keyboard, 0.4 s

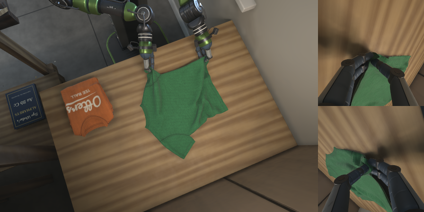R -47 922 369, 10 90 -43, 14 42 90, 0, tips 0 -11 145, 12 2 147, -12 4 146. L 220 923 417, 25 90 -36, 48 -44 -76, 0, tips 0 6 146, 12 -3 148, -12 -4 147. Base. Camera 973, 0 98 19, 100 0 0

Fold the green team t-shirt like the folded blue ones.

R> a2 f10 w15 i2 e1 L> a2 f9 w14 i1
